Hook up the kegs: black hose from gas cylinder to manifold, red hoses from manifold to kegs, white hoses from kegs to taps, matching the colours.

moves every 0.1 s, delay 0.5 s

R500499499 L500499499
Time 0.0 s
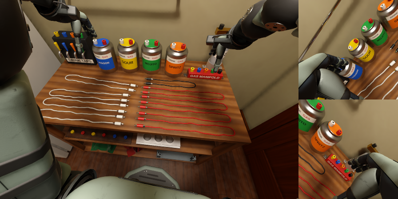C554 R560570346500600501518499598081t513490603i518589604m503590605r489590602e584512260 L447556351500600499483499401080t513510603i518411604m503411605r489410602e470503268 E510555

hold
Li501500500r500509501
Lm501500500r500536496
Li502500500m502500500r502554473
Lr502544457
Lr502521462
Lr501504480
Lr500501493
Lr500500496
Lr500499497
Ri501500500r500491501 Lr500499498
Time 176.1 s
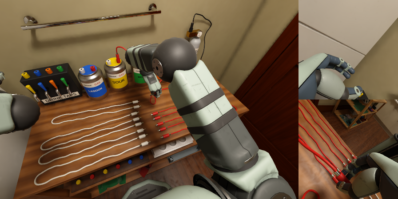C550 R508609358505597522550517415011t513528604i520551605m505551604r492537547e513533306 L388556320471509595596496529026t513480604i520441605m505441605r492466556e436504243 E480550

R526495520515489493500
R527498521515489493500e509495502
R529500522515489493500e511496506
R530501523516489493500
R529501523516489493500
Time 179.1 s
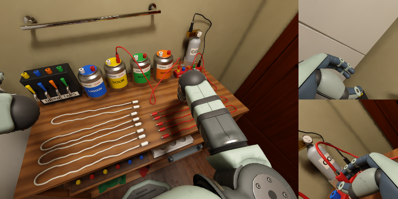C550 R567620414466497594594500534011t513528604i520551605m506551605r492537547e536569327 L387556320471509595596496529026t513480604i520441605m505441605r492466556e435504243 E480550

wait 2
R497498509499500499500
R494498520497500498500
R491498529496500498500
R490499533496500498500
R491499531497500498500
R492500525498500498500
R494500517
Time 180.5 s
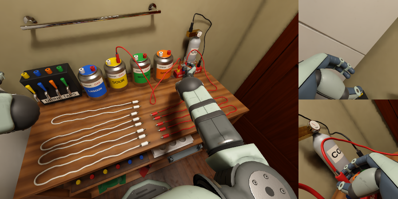C550 R562620432466505594594498535011t513528604i520551605m506551605r492537547e536576327 L387556320471509595596496529026t513480604i520441605m505441605r492466556e435504243 E480550

R500500498
R501501497
R501502498e499507498
R500503498m499490495e499508499
R500505498e501508499
R500506498e501508499
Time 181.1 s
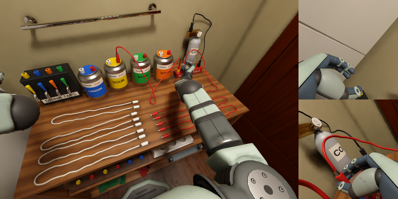C550 R561620434466505594594498534011t513528604i520551605m506551605r492537547e537580327 L387556320471509595596496529026t513480604i520441605m505441605r492466556e435504243 E480550

R500506498
R500506498
hold
Rt499520492
R500505498
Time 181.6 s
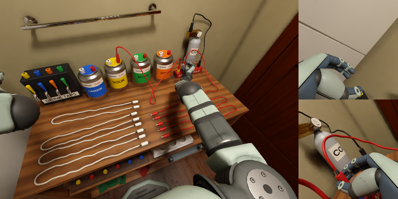C550 R561621434466504594594497534010t515528604i520552605m506551605r492537547e537581327 L388556320471509595596496529026t513480604i520441605m505441605r492466556e435504244 E480550

R500500498
R500496498
R500496496
R500497494
R500499494
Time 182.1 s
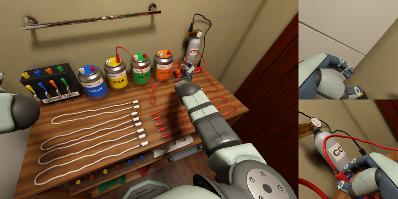C550 R561621434466504594594497535010t515529604i520552605m506551605r492537547e537582327 L387556321471509595596496529026t513480604i520441605m505441605r492466556e435504244 E480550

R500501497
R500503498
R500504499
R500504499
R500504499
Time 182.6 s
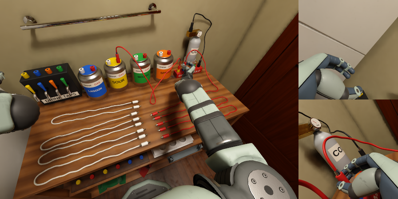C550 R561620432466505594594498534010t513529604i520552605m505551605r492537547e536579327 L387556320471509595596496529026t513480604i520441605m505441605r492466556e435504243 E480550

hold
hold
R500500498
R500496498
R500496500
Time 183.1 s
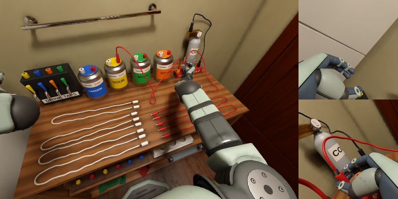C550 R561621433466504594594497534010t514529604i520552605m505551605r492537547e536580327 L387556320471509595596496529026t513480604i520441605m505441605r492466556e435504244 E480550

R500497501
R501499500
R501502499
R500504498
R499504498
R500504499t499519492i499490497
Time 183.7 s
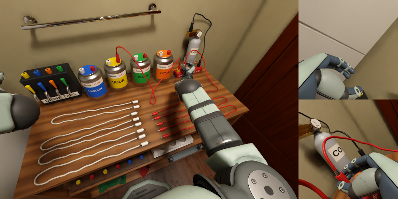C550 R561620432466505594594498534010t513529604i520552605m505551605r492537547e536578327 L387556320471509595596496529026t513480604i520441605m505441605r492466556e435504243 E480550

hold
hold
hold
R500500498
R500496498
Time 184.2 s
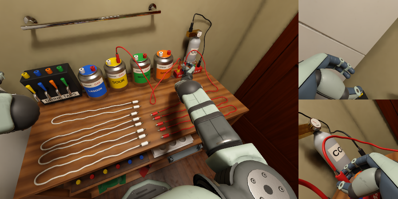C550 R561621433466505594594497534010t514529604i520552605m505552605r492537547e537580327 L387556320471509595596496529026t513480604i520441605m505441605r492466556e435504244 E480550

R500496496
R500497494
R499499495
R499501497
R500503499
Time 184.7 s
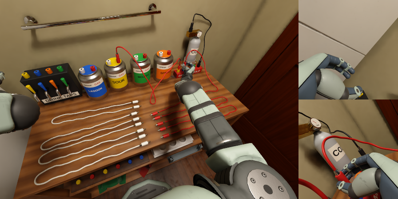C550 R561621433466505594594498534010t513529604i521552605m505552605r492537547e537580327 L387556320471509595596496529026t513480604i520441605m505441605r492466556e435504244 E480550

R501504499
R500504498
R500504498
hold
hold
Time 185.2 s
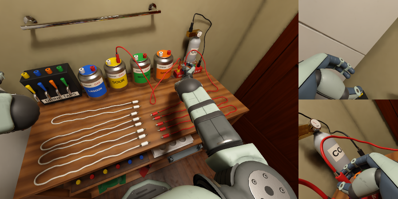C550 R561620432466505594594498534010t512529604i521551605m505552605r492537547e536578327 L388556320471509595596496529026t513480604i520441605m505441605r492466556e435504243 E480550

Rt501520491
R501501499
R501497498
R502493494499500501500
R505491486499500501500e494482500
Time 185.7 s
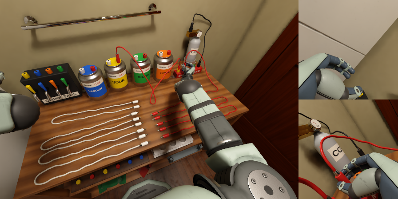C550 R561621432466504594594497534010t513529604i521551605m506552605r492537547e536579327 L387556320471509595596496529026t513480604i520441605m505441605r492466556e435504244 E480550

R508492479499500502500e493480499
R509496476498500502500
R509499477498500502500
R508500479499500502500t502519492i498490496
R507501482499500502500
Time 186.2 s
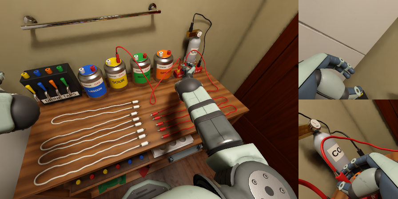C550 R562620431466505594594498534010t512529603i521551605m505552605r492537547e536576327 L387556320471509595596496529026t513480604i520441605m505441605r492466556e435504243 E480550

R506500486
R504499490500500501500
hold
R500499498
hold
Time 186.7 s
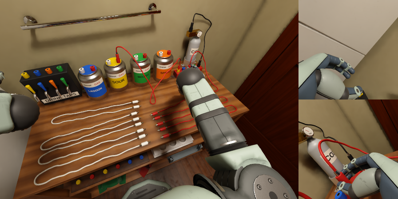C550 R566618421466507594594502534010t512529603i521551605m505552605r492537547e534566326 L388556320471509595596496529026t513480604i520441605m505441605r492466556e435504243 E480550

hold
R496498506
R492498514
R489498522501500499500
R488499526502500499500e499522502
R489499524e500523501
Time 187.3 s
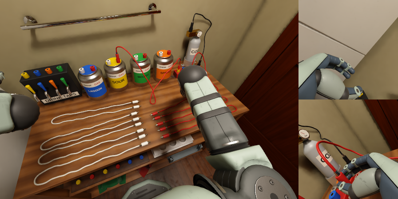C550 R568619416465507594594504534010t513528603i520551605m505552605r492537547e534564326 L387556320471509595596496529026t513480604i520441605m505441605r492466556e435504243 E480550

R491500519
R494500513
R496500508t503520492
hold
hold
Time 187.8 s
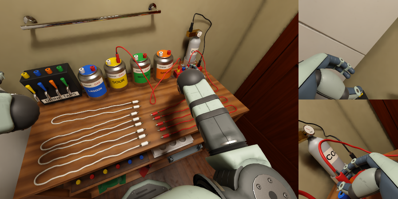C550 R564619425466506594594503534010t513528603i520551605m505552605r492537547e534569327 L387556320471509595596496529026t513480604i520441605m505441605r492466556e435504243 E480550

hold
hold
R501500498
R501501498
R501502498
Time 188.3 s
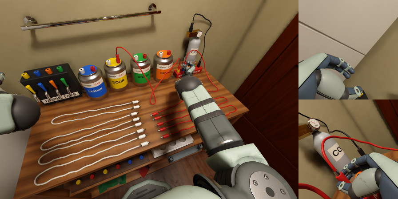C550 R561620432465506594594503534010t513528603i520551605m505552605r492537547e535575327 L387556320471509595596496529026t513480604i520441605m505441605r492466556e435504243 E480550

R500503498
R500503498
R499503499
hold
R500501498
hold
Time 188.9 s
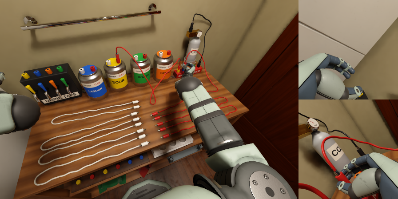C550 R561620432466506594594503534010t513528603i520551605m505551605r492537547e535576327 L388556320471509595596496529026t513480604i520441605m505441605r492466556e435504243 E480550

hold
hold
R500502499499500499500t502521491i497488496m499489495
R500504499499500498500t502522491
R500506498
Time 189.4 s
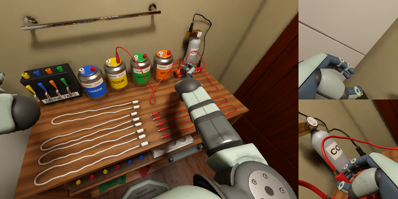C550 R561622432466505594594503534010t514529603i520551605m505552605r492537547e536577327 L387556320471509595596496529026t513480604i520441605m505441605r492466556e435504244 E480550

R500507498m499488494
R500508498
R500509498
R499509498t499520491i499485494m500488494
hold
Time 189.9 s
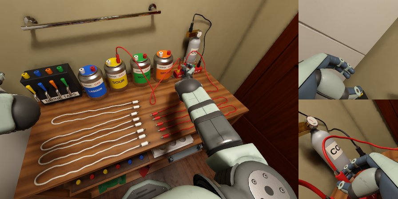C550 R561622432466506594594502534010t514529603i519552605m505552605r492537547e536578327 L387556320471509595596496529026t513480604i520441605m505441605r492466556e435504244 E480550

Rt497519491i498485494
hold
R500506498499500500500
Rt497522490
R499505498500500496500
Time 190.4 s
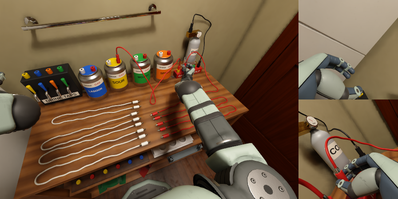C550 R562623432466505594594501534010t517530603i520553606m504551605r492537547e537580327 L387556321471509595596496529026t513480604i520441605m505441605r492466556e435504244 E480550

R498504498501500491500t497523490
R498505498501500491500i498485494m500488494
R500506498
R500507498
R501508498
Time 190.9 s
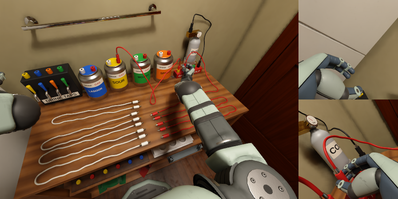C550 R561623432466506594594500534010t516529603i520552605m505551605r492537547e537581327 L387556321471509595596496529026t513480604i520441605m505441605r492466556e435504244 E480550

R501508499
R501507500
R500507499t496523490m498489495
R499507497
R500507496
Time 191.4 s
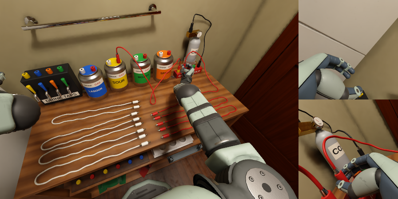C550 R561624432466507594593490534010t516529603i521552605m506551605r492537547e536584327 L387556321471509595596496529026t513480604i520441605m505441605r492466556e435504244 E480550

R502507497
R503507498
R503507500
R502507500
R500507500
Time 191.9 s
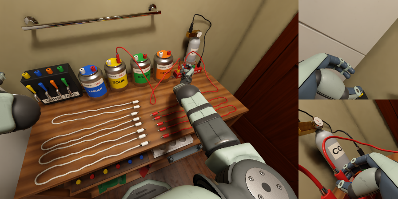C550 R561624432467506594594490534010t516529603i522552605m506551605r492537547e536585327 L387556321471509595596496529026t513480604i520441605m505441605r492466556e435504245 E480550

Rt495523489
R501507498
hold
hold
R501507498
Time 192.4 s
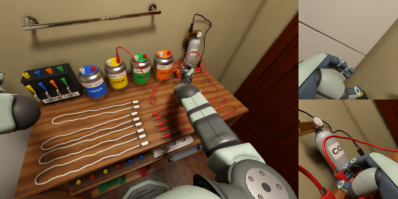C550 R561624432466506594593490534010t516529604i521552605m506551605r492537547e537585327 L387556321471509595596496529026t513480604i520441605m505441605r492466556e435504245 E480550

hold
hold
R501505498
R501503499
R501500499
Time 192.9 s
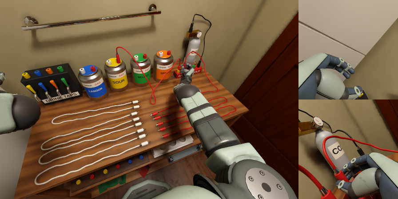C550 R561624432466506594593490534010t515529603i521552605m506551605r492537547e537585327 L387556321471509595596496529026t513480604i520441605m505441605r492466556e435504245 E480550

R500498499t496520492i497488496m499490496
Rt498509497i499495498m500496498
Rt501500500i501500500m501500500
R500499499t501500500i501501500m500501500
Rt500500499i500501500m500501500
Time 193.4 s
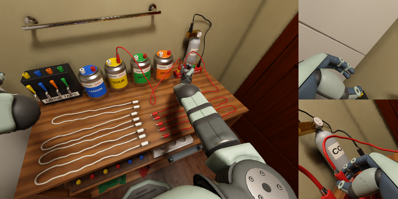C550 R561624432467507594594490534010t515529603i521552605m505551605r492537547e537584327 L387556321471509595596496529026t513480604i520441605m505441605r492466556e435504244 E480550

Rt500500499i500501500m500501500
Rt499498500i500502500m500502500
Rt499496500i500505500m500504500
Ri500504500
Ri499502500r500499503
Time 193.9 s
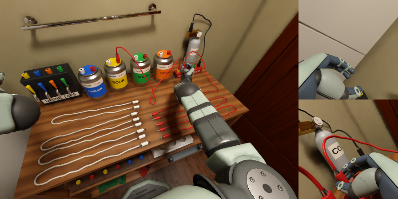C550 R561624431467508594594491534013t515527604i522553605m506552605r492537547e536582326 L387556320471509595596496529026t513480604i520441605m505441605r492466556e435504244 E480550

Rt499498501r500499504
R501494498498500504500i499500500m500501500r500499504
R501489498496500508500t499499501i499500500r500499505
R501489498497500507500t499499500r500499504e496484501
Rr500499504
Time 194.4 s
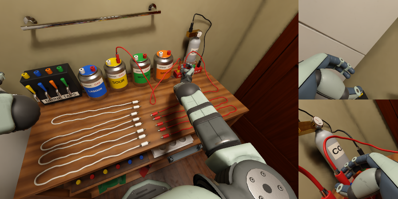C550 R561624432467508594594491534022t515523604i522558605m506556605r492537547e536582326 L387556320471509595596496529026t513480604i520441605m505441605r492466556e435504243 E480550

hold
hold
R500493499t499501500i500499500m500499500
R500487499t500503500i500498500m500498500
R499483499t500510498i499495499m500495499r500500498
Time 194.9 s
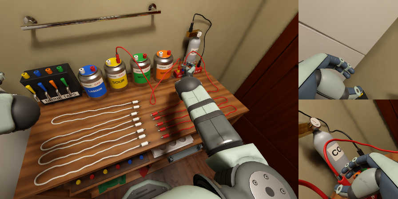C550 R561620431466508594594499534024t514521605i520558605m506557605r492535553e535576327 L388556320471509595596496529026t513480604i520441605m505441605r492466556e435504243 E480550

R499485499t500501500i500499500m499500500r500499500
R499490499t500498500i500501500m500501500
Rr500500501
hold
Rt500501500i500499500m500499500
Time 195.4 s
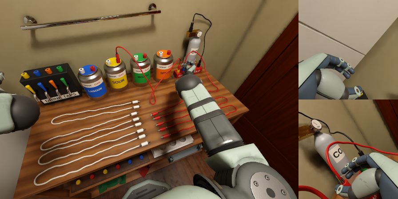C550 R561617431466509594594500534021t513522604i520556605m506556605r492534555e534573327 L387556320471509595596496529026t513480604i520441605m505441605r492466556e435504243 E480550

Rt500504500i500496500m500495500
hold
Rt500504500i500496500m500495500
Rt500503500i500496500m500495500
Rt500503500i500496500m500495500
Rt500503500i500495500m500495500
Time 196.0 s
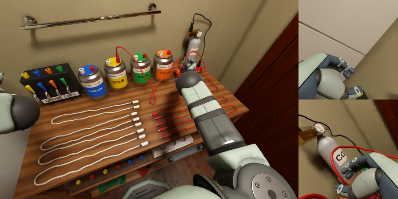C550 R561614431466509594594500534020t513523604i520556605m505556605r492534555e534570327 L387556320471509595596496529026t513480604i520441605m505441605r492466556e435504243 E480550

Rt500503500i500495500m500495500
Rt500503500i500495500m499500500
Rt500504500i500495500m500501499
Ri500494499
Rt500505500i500493499
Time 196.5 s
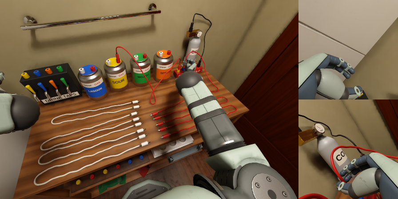C550 R561615431466509594594500534008t513528604i520550605m506548605r492534555e534570327 L388556320471509595596496529026t513480604i520441605m505441605r492466556e435504243 E480550

Rt499507499i499493498
Rt499507498i498495499m500498500
Rt500518493i496491496m499493497r500500498
Rt502526488i495486494m499489495
R500500499t502528487i495485493m499488494r500500497
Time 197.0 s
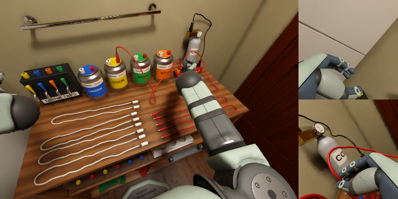C550 R561615431466509594594500534004t513530605i521545606m505548605r492534555e534570327 L387556320471509595596496529026t513480604i520441605m505441605r492466556e435504243 E480550

R500504498t501524490i495487495m499491496
R500508498m499491496r500500498
R500512497t501526488i494486494m498490495r500500498
R500516497t502528487i495484493m499489495r500500498
R501519498r500500498
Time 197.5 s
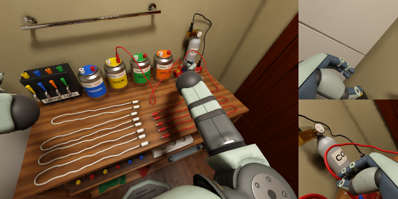C550 R561615431466509594594500534002t515531605i523543606m506546604r492534554e534570327 L387556320471509595596496529026t513480604i520441605m505441605r492466556e435504243 E480550

R501523498r500500498
R501524498r500501498
R501526497t499529487r500501498
R502529498
R501529498m497488494r500501499
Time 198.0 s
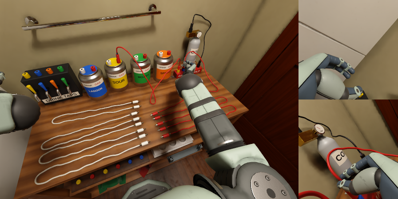C549 R561616432466506594594499534002t514531605i519544606m505545604r492534550e535573328 L387556321471509595596496529026t513480604i520441605m505441605r492466556e435504245 E480550

R500528498
R500529498t498528487
Rm501486493r500501499
R500531498
R499524498
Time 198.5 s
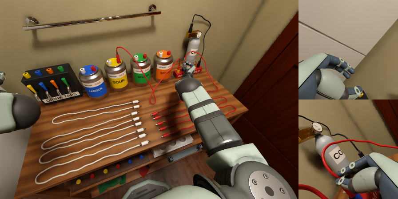C549 R562618433466505594594498534001t518532605i525545606m507546605r492535548e536577329 L387556321471509595596496529026t513480604i520441605m505441605r492466556e435504246 E480550

R499515499
R499508500t497528486
R499503500
R498497500e493493499
R498493500t497528487e494492500
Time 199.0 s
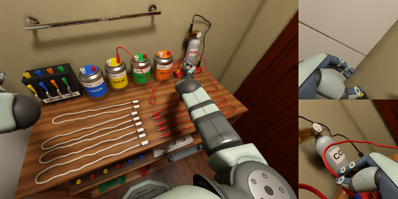C549 R562619433466504594594497534001t519532605i526546607m508546605r492536547e537578329 L387556321471509595596496529026t513480604i520441605m505441605r492466556e435504246 E480550

R498491500t496519492i493488496m497493496r500499502
R498491499t495502497i495501498m498505499r500497505
R498493499t495490499i497512500m499512500r500499506
Rt496489499i498513499m500514500r500499507
Rt498488500i498515499
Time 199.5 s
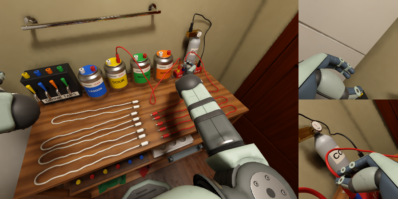C550 R562617431466508594594499534001t519532605i525546607m507545605r492536547e534573327 L387556321471509595596496529026t513480604i520441605m505441605r492466556e435504244 E480550

Rt499494500i499506499m500504500
Rt500498500i500501500
hold
R501500498
Rt500501500
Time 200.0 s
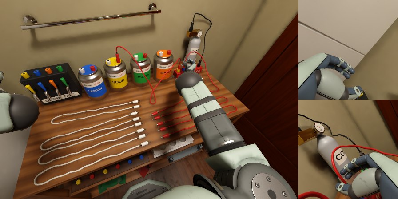C550 R561615431466508594594500534021t513523604i520556606m506557605r492534554e534570327 L388556320471509595596496529026t513480604i520441605m505441605r492466556e435504243 E480550

hold
hold
R502499493
R504500487
R506500480
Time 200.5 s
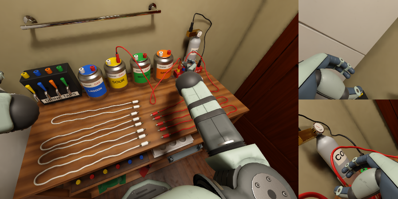C550 R561615431466509594594500534027t512519604i520559605m506559605r492534555e534570327 L388556320471509595596496529026t513480604i520441605m505441605r492466556e435504243 E480550

R508501474
R511503470
R511505468e498492499
R511506471e498495499
R508505477
R505503486
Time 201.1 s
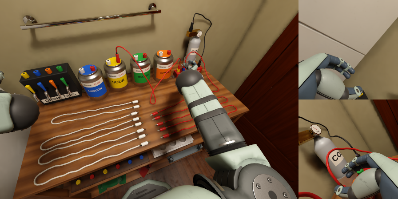C550 R563616427466509594594500534026t512520604i520558605m506559605r492534555e533567326 L388556320471509595596496529026t513480604i520441605m505441605r492466556e435504243 E480550

hold
hold
hold
hold
hold
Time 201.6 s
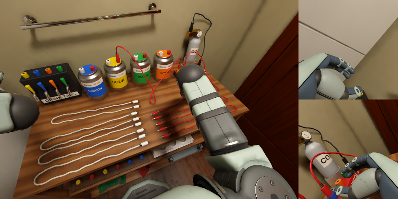C550 R568618413466509594594500534026t512520604i520558605m506559605r492534555e533562326 L387556320471509595596496529026t513480604i520441605m505441605r492466556e435504243 E480550

R499499500
hold
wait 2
R506492495499502499500 L503503500497502501500
R513485491497504499500 L507506501494505503500
R520477486496507499500 L511508501490507505500
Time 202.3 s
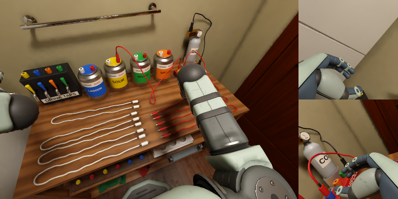C550 R569618412466509594594500534026t512520604i520558605m506559605r492534555e533562326 L387555320471509595596496529026t513480604i520441605m505441605r492466556e435504243 E480550

R524473481494509499500 L513511501487509506500
R525472474491509499500e495462488 L515513502486510506500
R523474468489508500500e493460484 L516513503485511506500
R515477462487506503500e493457479 L517514504484511507500
R507482458486504505500e494456475 L516514504484511507500
